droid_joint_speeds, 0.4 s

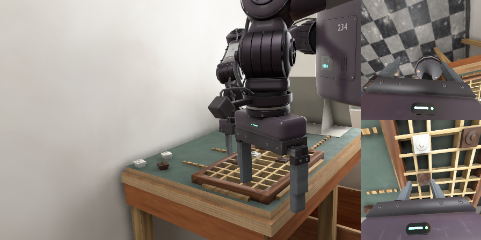R joints 94 55 -114 124 -71 -10 117, 360 -209 91, 0 0 -100, -64 77 0, 49. L joints 136 56 -142 99 -75 22 143, 476 373 236, 0 0 -100, 31 -95 0, 110. Torso joints 763. Base. Camera 655 824 462, -10 -97 -22, -99 12 -8

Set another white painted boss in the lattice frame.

[0.16, 0.13, 0.00, -0.55, -0.04, 0.30, -0.33, 0.56, 0.00, 0.00, 0.00, 0.00, 0.00, 0.00, 0.00, 0.00, 0.001, 0.000, 0.000, 0.000]
